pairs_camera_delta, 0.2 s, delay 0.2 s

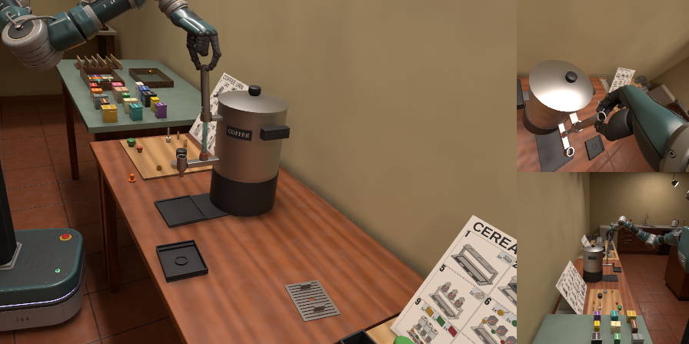R -140 -275 1009, 0 92 40, 95 12 -28, 14, tips 15 33 124, 23 63 125, 6 62 125, -10 43 56, -22 42 51. Base. Camera 656, 12 -89 -45

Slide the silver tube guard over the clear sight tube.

position x=+9 y=+5 z=-1 rotation rx=+1.0 ry=-1.6 rz=+3.4 grip=-14 thumb thumb_x=+1 thumb_y=+18 thumb_z=-6 index index_x=-1 index_y=-8 index_z=-3 middle middle_x=+0 middle_y=-10 middle_z=-4 ring ring_x=+0 ring_y=-1 ring_z=+0 little little_x=+1 little_y=-1 little_z=+1 | base forward=+0 left=+0 turn_left=+0.0
